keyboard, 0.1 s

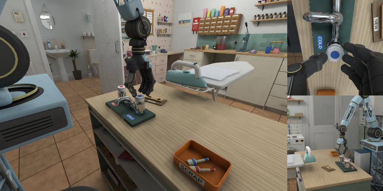R -22 242 605, 1 100 1, 79 -1 62, 34, tips 0 -30 177, 30 27 179, 0 27 179, -30 26 178. Camera 386, 0 40 92, 100 1 0

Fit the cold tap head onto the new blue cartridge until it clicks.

> z21
